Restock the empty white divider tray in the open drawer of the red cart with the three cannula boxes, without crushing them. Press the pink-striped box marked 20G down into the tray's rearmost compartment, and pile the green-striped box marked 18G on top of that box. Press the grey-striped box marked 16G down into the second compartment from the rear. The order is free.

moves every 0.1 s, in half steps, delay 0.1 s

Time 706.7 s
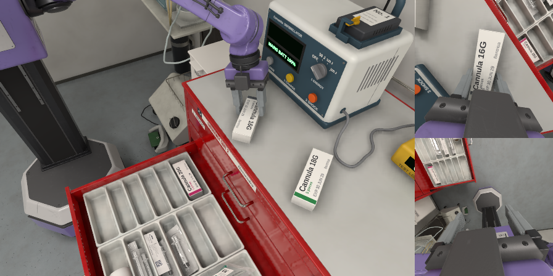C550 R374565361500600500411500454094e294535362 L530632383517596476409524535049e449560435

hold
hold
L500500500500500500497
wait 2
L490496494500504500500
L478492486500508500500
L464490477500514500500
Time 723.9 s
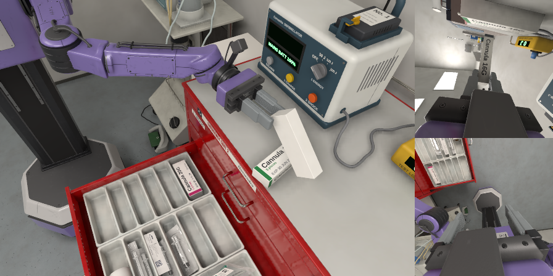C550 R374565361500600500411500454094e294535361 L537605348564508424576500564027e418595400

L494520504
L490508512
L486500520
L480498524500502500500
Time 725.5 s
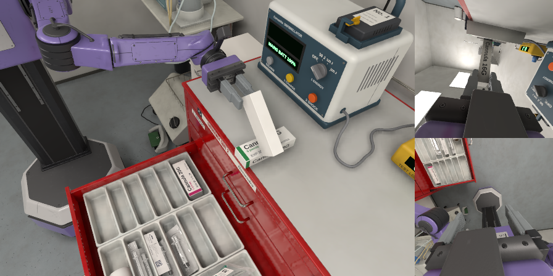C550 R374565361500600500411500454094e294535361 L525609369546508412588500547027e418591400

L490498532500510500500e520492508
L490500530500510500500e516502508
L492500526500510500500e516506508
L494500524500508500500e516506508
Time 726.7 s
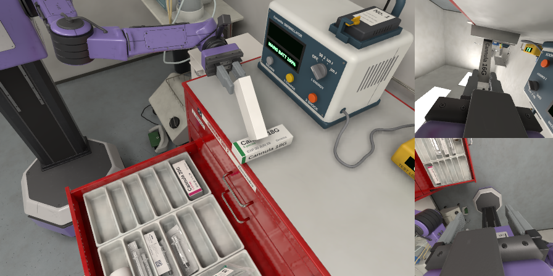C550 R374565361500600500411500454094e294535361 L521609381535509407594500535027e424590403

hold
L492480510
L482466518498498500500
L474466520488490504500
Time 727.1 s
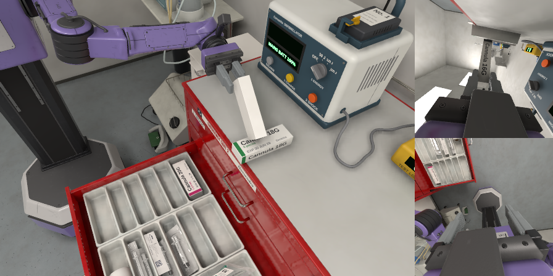C550 R374565361500600500411500454094e294535361 L520608382534509406594500534027e425589403

L470482512476482510500
L466498505464472513500
L460508505460468515500
L454514507458466517500
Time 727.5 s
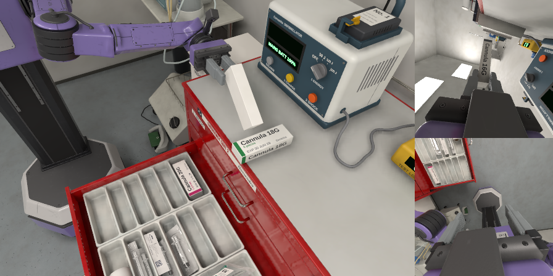C550 R374565361500600500411500454094e294535361 L515604384545497411589511544027e418585400

L452514509456466517500e428466481
L454516509456466517500e440440489
L456516509456464517500e454420499
L460518509456464517500e470420508
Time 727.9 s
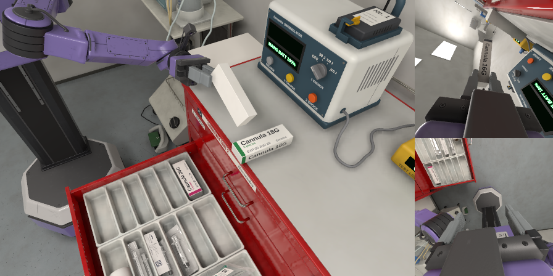C550 R374565361500600500411500454094e294535362 L507607386564481426576534556027e405580396

L462520511456466517500e484422514
L466520511458466517500e500426520
L468520512458466517500e514428524
L472518514456466517500e530432530
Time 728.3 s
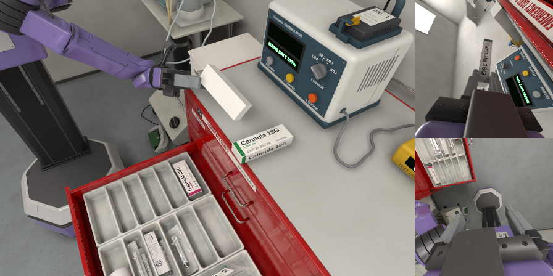C550 R374565361500600500411500454094e294535362 L500611387581471448558557558027e401567398

L474520514456466517500e540442533
L476520512456466517500e545450535
L478520512456466517500e540464529
L478520512456466517500e524478518
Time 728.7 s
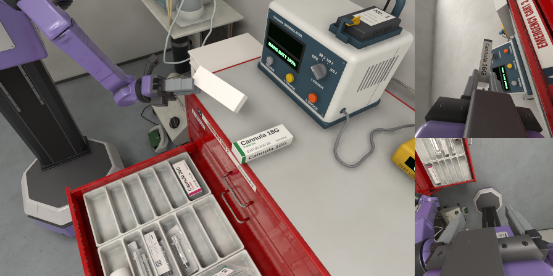C550 R374565361500600500411500454094e294535361 L495614390592470475538577550027e407556403

L478520514458466517500
L478522514458466517500
L478520512458468517500
L482520512460470515500
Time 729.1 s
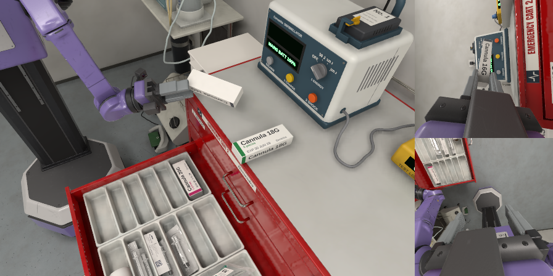C550 R374565361500600500411500454094e294535361 L491618392597478503520592534027e410553406

L484520512464472513500
L486520510468474514500e510496506
L488516508470476512500e512494508
L492514506474478512500
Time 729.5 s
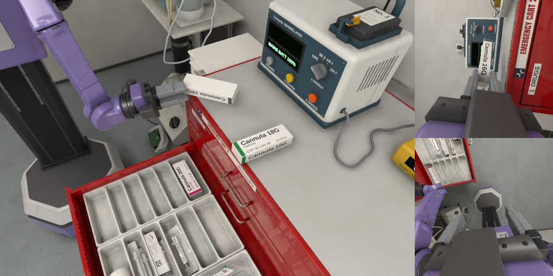C550 R374565361500600500411500454094e294535361 L488622394597490523507599515027e410552406

L494514506476480510500
L492522506482486508500
L488530504488490504500
L490534502
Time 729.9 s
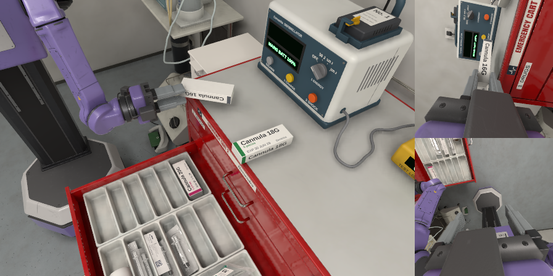C550 R374565361500600500411500454094e294535361 L487625395594499535500600501027e412551407

L494534500
L498528502
L500522502e508516494
L500512500
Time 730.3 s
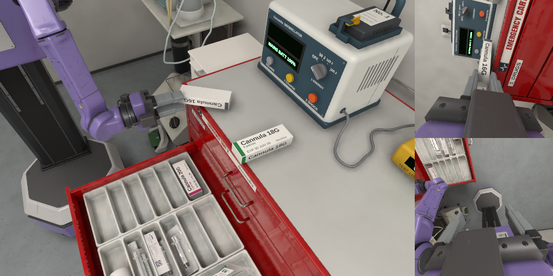C550 R374565361500600500411500454094e294535361 L486631395593500536500600500027e412555405

hold
hold
hold
L500500502500500500516
hold
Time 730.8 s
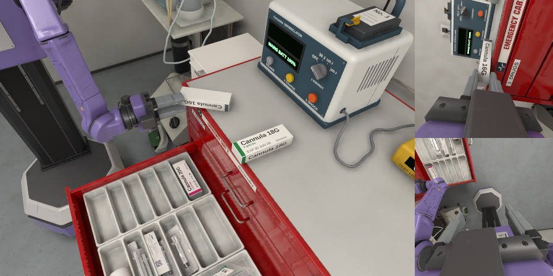C550 R374565361500600500411500454094e294535361 L486632395593500536500600500027e413556405

hold
hold
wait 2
L502498498500492500500
L504498498500482500500
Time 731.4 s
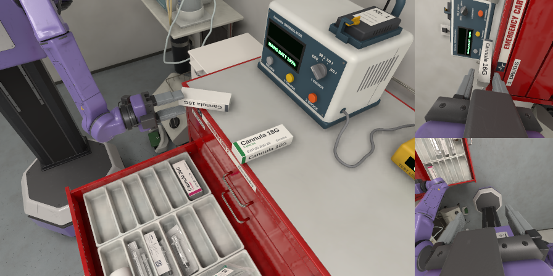C550 R374565361500600500411500454094e294535361 L486632395593500536500600500043e413556405

L508500500500470500500
L510502500500462500500
L512502502500458500500
L512500500500456500500e522548492
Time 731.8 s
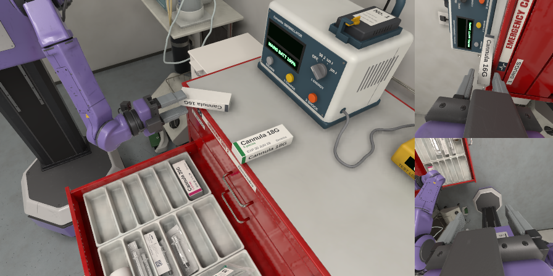C550 R374565361500600500411500454094e294535361 L487632395585500553500600500043e414560403

L512500500500458500500e524548496
L510500500500462500500
L508500500500468500500
L506500500500472500500
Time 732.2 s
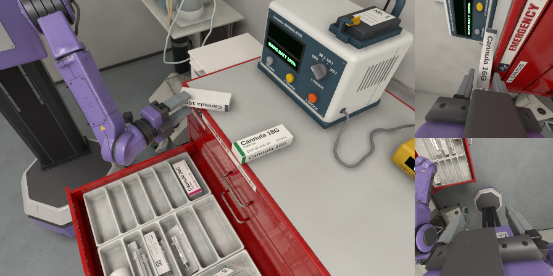C550 R374565361500600500411500454094e294535361 L489632395569500573500600500043e418569402

L504500498500476500500
L504500500500480500500
L504500500500486500500
L502500500500490500500
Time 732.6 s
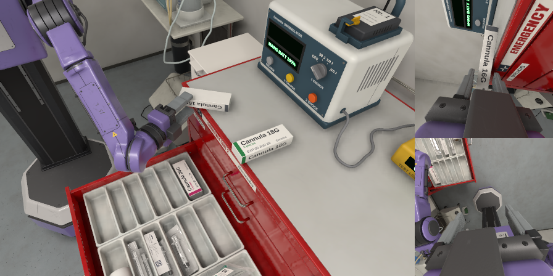C550 R374565361500600500411500454094e294535361 L490632395557500582500600500043e420577401

L502500500
hold
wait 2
L498500500500500500497
hold
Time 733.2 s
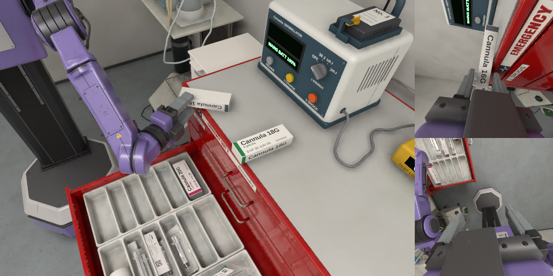C550 R374565361500600500411500454094e294535361 L490632395555500584500600500043e421579401

hold
L500498500500500500497
hold
L500500500500500500497
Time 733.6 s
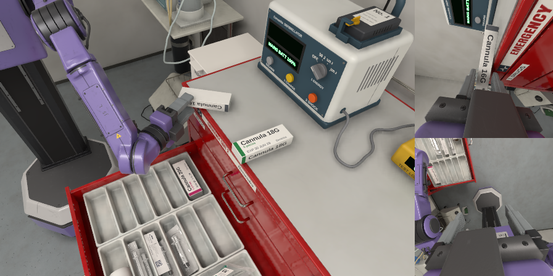C550 R374565361500600500411500454094e294535361 L490632395555500584500600500037e421579401

hold
L500500500500500500497
hold
L500500500500500500497
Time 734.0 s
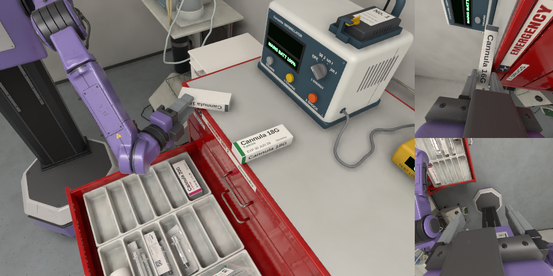C550 R374565361500600500411500454094e294535361 L490632395555500584500600500031e421579401

hold
L500500500500500500497
hold
hold
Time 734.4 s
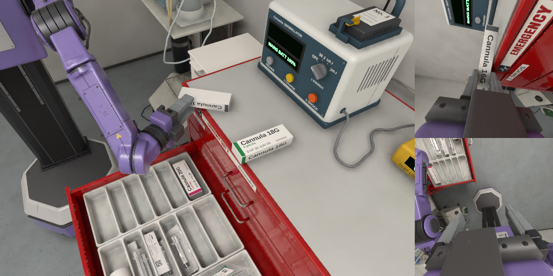C550 R374565361500600500411500454094e294535361 L490632395555500584500600500027e421579401

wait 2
L490486488
L478474472498500500500
L463462457494502504500
L447458455488506510500e470444498
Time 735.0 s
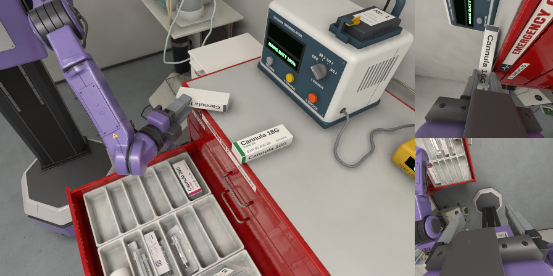C550 R374565361500600500411500454094e294535361 L488629392555501584499600499027e420579401

L425460455476512520500e462404507
L409466457464518527500e462374525
L403486461456522533500
L408508467451524535500
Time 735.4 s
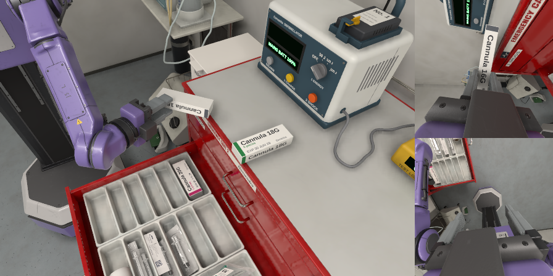C550 R374565360500600500411500454094e294535361 L475623384560521577486598484027e413565402

L428534475451524537500
L450550481449524539500e533426562
L472564488451526539500e557444569
L484574490449526539500e573458573
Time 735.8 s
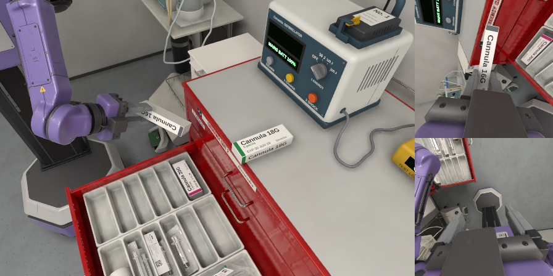C550 R374565360500600500411500454094e294535361 L463629380562555556462584461027e413547410

L492588494449526539500e581478571
L498600498449524539500e589494573
L502612502451524537500e593514571
L506620502451526537500e597530573
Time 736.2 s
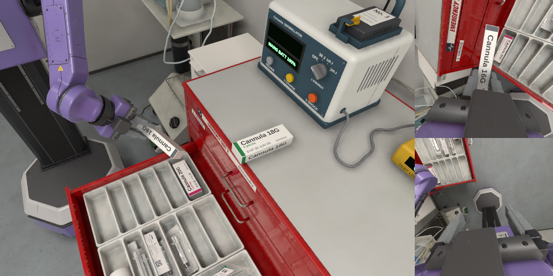C550 R374565361500600500411500454094e294535361 L462644379552581526437557447027e426542423

L508624504451526537500e597546573
L508620506449526539500e595558579
L506608506451524537500e587566581
L504594506456522533500e575572577
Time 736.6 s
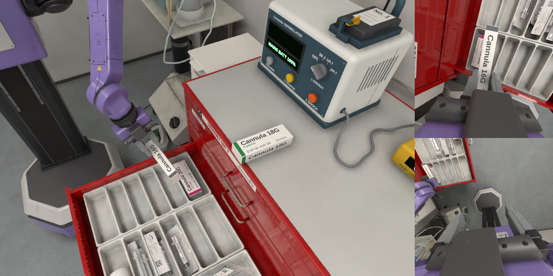C550 R374565361500600500411500454094e294535361 L463666379533594492419524446027e443549435

L504580506468518526500
L508568508478512518500
L510560508488506510500
L512554510
